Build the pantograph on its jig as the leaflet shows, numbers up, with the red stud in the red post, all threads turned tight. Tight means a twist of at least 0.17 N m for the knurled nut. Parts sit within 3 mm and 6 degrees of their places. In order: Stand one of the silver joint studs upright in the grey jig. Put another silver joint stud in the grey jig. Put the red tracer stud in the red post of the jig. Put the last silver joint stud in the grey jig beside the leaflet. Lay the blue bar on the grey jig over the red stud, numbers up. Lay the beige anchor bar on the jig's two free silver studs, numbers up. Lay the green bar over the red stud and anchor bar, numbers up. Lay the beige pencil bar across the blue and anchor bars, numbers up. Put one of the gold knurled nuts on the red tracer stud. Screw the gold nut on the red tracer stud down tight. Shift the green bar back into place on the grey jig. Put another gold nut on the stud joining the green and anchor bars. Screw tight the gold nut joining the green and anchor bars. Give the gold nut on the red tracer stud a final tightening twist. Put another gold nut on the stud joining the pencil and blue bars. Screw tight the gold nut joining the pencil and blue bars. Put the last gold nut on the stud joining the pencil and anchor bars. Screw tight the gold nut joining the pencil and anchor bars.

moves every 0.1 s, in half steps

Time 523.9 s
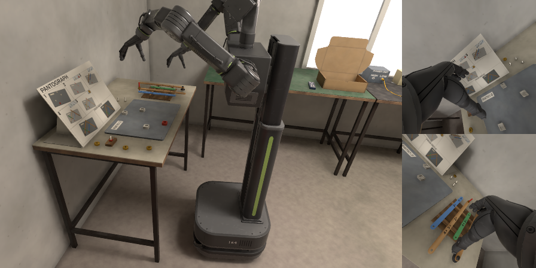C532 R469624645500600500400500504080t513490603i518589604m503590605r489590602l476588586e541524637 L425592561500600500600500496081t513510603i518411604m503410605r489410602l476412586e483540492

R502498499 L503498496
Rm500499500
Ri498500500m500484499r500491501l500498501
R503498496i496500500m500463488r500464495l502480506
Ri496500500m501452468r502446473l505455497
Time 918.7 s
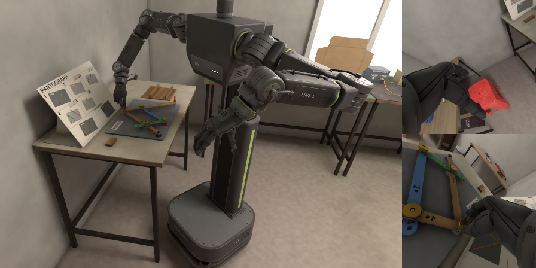C532 R404661574499600500510500400011t513527604i520551605m505552605r492534555l482533550e438558615 L515597391500600500599500516081t513510603i518411604m503410605r489410602l476412586e606566420

R500490504500426500500
R498494501500374500500t500499500
R498496501502352499500m500499499e437530439
R499498503502346499500m500498498
R499496503503342501500
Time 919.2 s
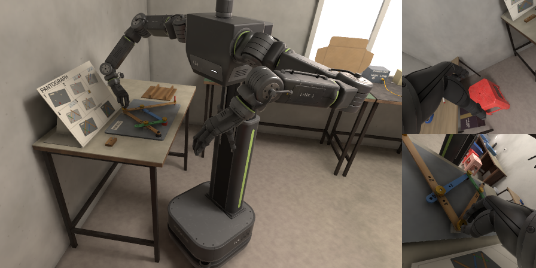C532 R404660574499600499577500436012t513527604i520551605m505553606r492534555l482533550e430562607 L515597391500600500599500516081t513510603i518411604m503410605r489410602l476412586e606565420

R499496503503342501500
R499500503503342501500
R498504501503344501500e466506450
R498508501503396501500
R499510498502490499500
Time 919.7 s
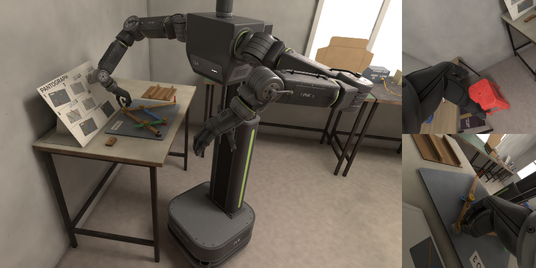C532 R404661575500600499593501537012t513527604i520551605m505552605r492534555l482533550e423564597 L515597391500600500599500516081t513510603i518411604m503410605r489410602l476412586e607565420

R500508500502576499500
R500506500500630500500
R499506503500650500500
R499506503500658500500m501501501
R496506502500658500500t500501500m501501502
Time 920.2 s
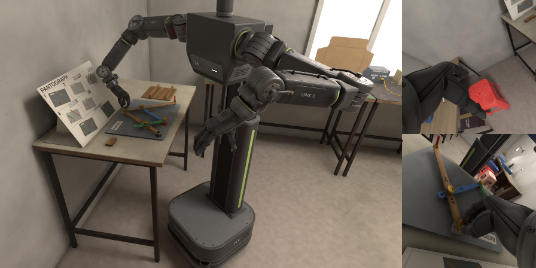C532 R404661574500600500587500451012t512526604i520551605m505551604r492534555l482533550e427564603 L515597391500600500599500516081t513510603i518411604m503410605r489410602l476412586e607565420

R496504502500660500500
R497502504498660501500
R498500505498660501500m500502502e567464564 Le501500502
R498496508t501502500
R501492506499514498500m499503502
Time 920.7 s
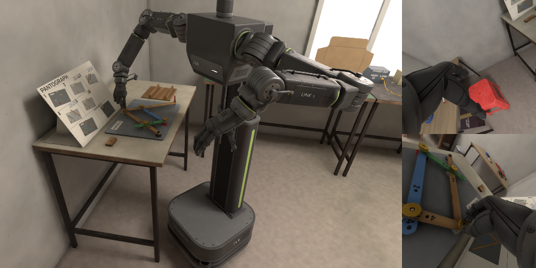C532 R404661574499600500509500400012t513527604i520551605m506552606r492534555l482533550e438558615 L515597391500600500599500516081t513510603i518411604m503410605r489410602l476412586e607565420

R502492504499426498500m499502502
R500494500500372500500t500499500m499500500
R498496501502352499500m500499499
R499498503502346499500e438526432
R499498503502344499500
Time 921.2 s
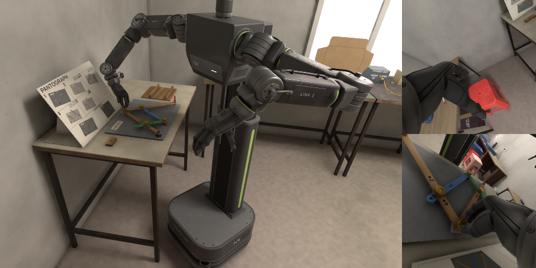C532 R404660574499600499583500444012t513527604i520551605m505552606r492534555l482533550e430562607 L515597391500600500599500516081t513510603i518411604m503410605r489410602l476412586e607565420

R499496503503342501500
R499500503503342501500
R498504501503342501500e467508452
R498508501503396501500
R499510498502490499500
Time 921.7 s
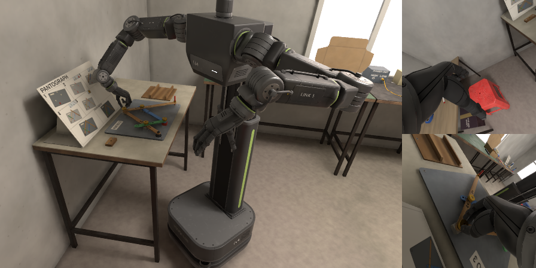C532 R404661575500600499593501537012t513527604i520551605m505552605r492534555l482533550e423564597 L515597391500600500599500516081t513510603i518411604m503410605r489410602l476412586e607565420

R500508500502578499500
R501508502500630500500
R498506501500650500500
R498506501500656500500t500501500
R496506502500658500500
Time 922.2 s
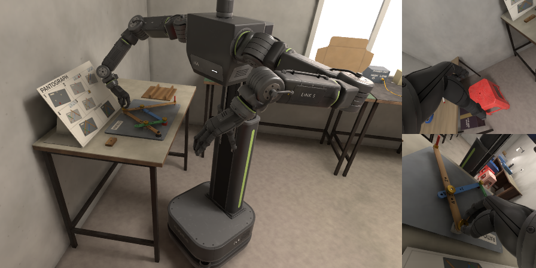C532 R404661574500600500592500461012t512526604i520551605m505551604r492534555l482533550e427564603 L515597391500600500599500516081t513510603i518411604m503410605r489410602l476412586e607565420

R497506504498660501500
R497500504498660501500m500502502
R498492505498660501500e569458565
R498490505499634498500e564466554 Le501504502
R498490505499588498500m500502502
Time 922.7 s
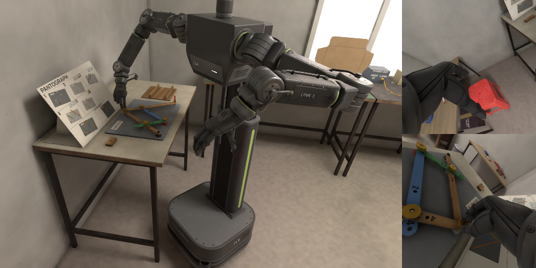C532 R404660574500600501503501400012t512527604i520551605m505552606r492534555l482533550e439558616 L515597391500600500599500516081t513510603i518411604m503410605r489410602l476412586e607565420

Rm500501500
Rm500499499
hold
hold
R503498501498452501500
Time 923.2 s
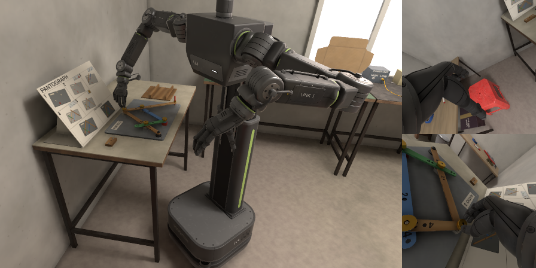C532 R404660575500600500492500400012t512527604i520551605m505552605r492534555l482533550e441556618 L515597391500600500599500516081t513510603i518411604m503410605r489410602l476412586e606565420

R503500501500402500500
R500500500500364500500
R499500503502348499500
R499500503502344499500
R499498503503342501500
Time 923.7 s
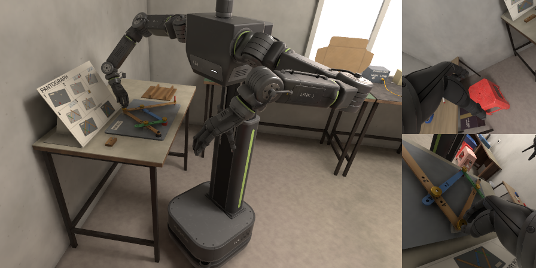C532 R404660574499600499569500428012t512527604i520551605m505552605r492534555l482533550e431562609 L515597391500600500599500516081t513510603i518411604m503410605r489410602l476412586e606565420

R501498502503342501500e446518434
R501498502503342501500
R499502503504342500500
R498508501504360500500
R498510501504442498500
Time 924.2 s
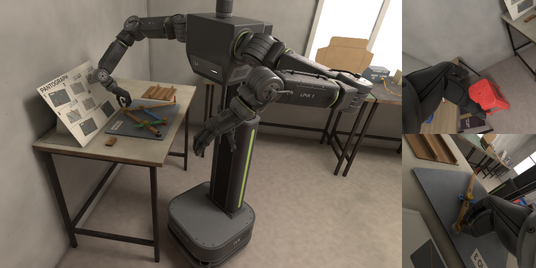C532 R404661575499600499596501528012t512527604i520551605m505552605r492534555l482533550e423564598 L515597391500600500599500516081t513510603i518411604m503410605r489410602l476412586e607566420

R500510500502536499500
R501508502500608500500e511500517
R499506503500642500500
R498506501500654500500
R496506502500658500500m500501502
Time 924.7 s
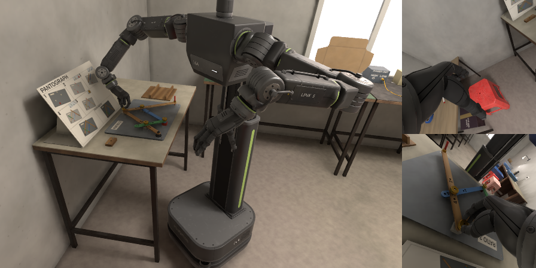C532 R404661574500600500592500461012t512527604i520551605m505551604r492534555l482533550e425564601 L515597391500600500599500516081t513510603i518411604m503410605r489410602l476412586e607565420

R497506504500658500500m500502502
R497506504500656500500
R498504505500644500500
R498500505500628500500
R499498507500602500500m500503503e549476539
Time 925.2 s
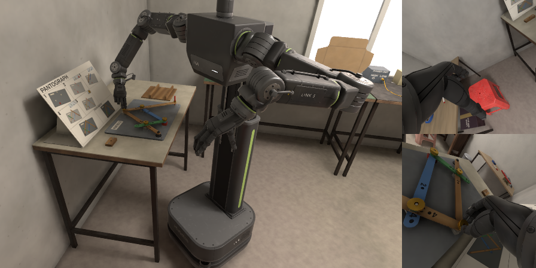C532 R404661574500600500517500401011t512527604i520551605m505551605r492534555l482533550e436559614 L515597391500600500599500516081t513510603i518411604m503410605r489410602l476412586e607565420

R498494505500528500500t501500500m500503503
R500492504498446501500m500503502
R499494503500384500500
R498496501500356500500m500500499e436528441
R499498503502348499500m500499499
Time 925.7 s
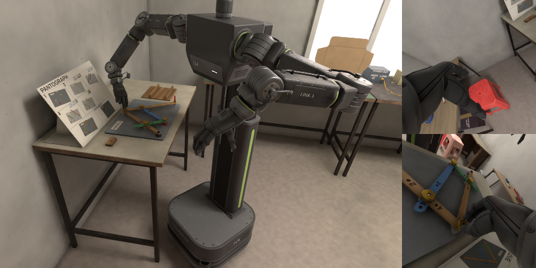C532 R404660574499600499561500421013t513527604i520551605m505553606r492534555l482533550e434561611 L515597391500600500599500516081t513510603i518411604m503410605r489410602l476412586e606566420

R499496503502344499500m500498499
R499496503504342500500m500499499
R501498502503342501500e453514439
R499502503503342501500
R498508501503358501500
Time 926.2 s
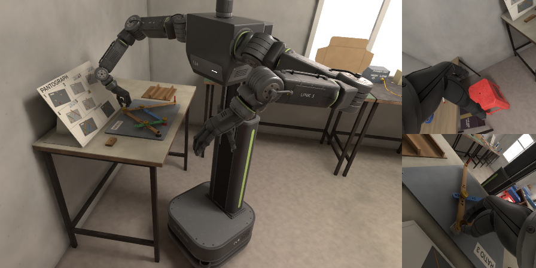C532 R404660575499600499600501508012t513527604i520551605m505552605r492534555l482533550e424564599 L515597391500600500599500516081t513510603i518411604m503410605r489410602l476412586e607565420

R498510501504442500500
R500510500502536499500
R500508500502608499500e510504515
R500506500500642500500e523496533
R498506501500654500500
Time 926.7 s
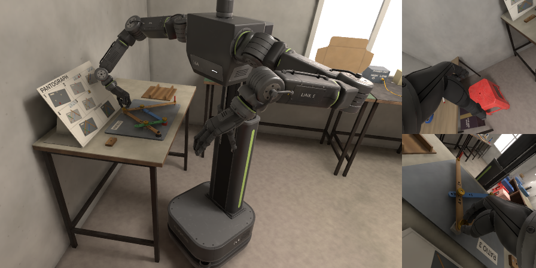C532 R404661574500600500598500482012t513527604i520551605m506551604r492534555l482533550e424565599 L515597391500600500599500516081t513510603i518411604m503410605r489410602l476412586e607565420

R498506501498658501500m500501502
R496506502498660501500
R497504504498658501500t499500500
R497502506500646500500
R498500505499632498500t499501500m499503502
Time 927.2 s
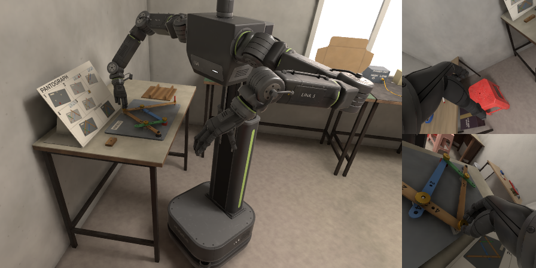C532 R404661574499600500532500405011t512527604i520551605m505550604r492534555l482533550e434560612 L515597391500600500599500516081t513510603i518411604m503410605r489410602l476412586e607565420

R498498505499596498500e546480539 Le501500502
R500494504500516500500t500501500m499504502
R499492503498436501500m500503502
R501492502500378500500t501500500
R498494501500354500500m501499499
